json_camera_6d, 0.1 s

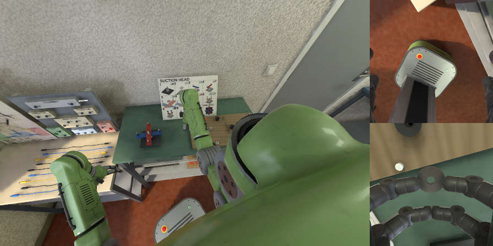R 24 30 803, 1 62 78, -14 78 -61, 21, tips 18 -18 132, 18 19 131, -18 6 130, -18 -6 130. L -387 299 613, 0 62 78, 44 -70 56, 126, tips 18 74 147, 18 -74 147, -18 -74 147, -18 74 147. Base. Head -35 52. Camera 736, 0 -62 -79
{"right": {"position": [0.024, 0.030, 0.803], "rotation": [0.991, 0.100, -0.093, -0.136, 0.778, -0.613], "gripper": 0.021, "thumb": [0.018, -0.018, 0.132], "index": [0.018, 0.019, 0.131], "middle": [-0.018, 0.006, 0.130], "ring": [-0.018, -0.006, 0.130]}, "left": {"position": [-0.387, 0.299, 0.613], "rotation": [-0.896, -0.349, 0.276, 0.445, -0.702, 0.557], "gripper": 0.126, "thumb": [0.018, 0.074, 0.147], "index": [0.018, -0.074, 0.147], "middle": [-0.018, -0.074, 0.147], "ring": [-0.018, 0.074, 0.147]}, "base": [0.000, 0.000, 0.000], "head": [-0.610, 0.901]}

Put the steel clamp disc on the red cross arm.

{"right": {"position": [-0.032, 0.031, 0.793], "rotation": [0.992, 0.099, -0.082, -0.128, 0.778, -0.615], "gripper": 0.006, "thumb": [0.018, -0.015, 0.129], "index": [0.018, 0.013, 0.129], "middle": [-0.018, 0.002, 0.128], "ring": [-0.018, -0.003, 0.128]}, "left": {"position": [-0.387, 0.299, 0.613], "rotation": [-0.896, -0.349, 0.276, 0.445, -0.702, 0.556], "gripper": 0.126, "thumb": [0.018, 0.074, 0.147], "index": [0.018, -0.074, 0.147], "middle": [-0.018, -0.074, 0.147], "ring": [-0.018, 0.074, 0.147]}, "base": [0.000, 0.000, 0.000], "head": [-0.609, 0.901]}
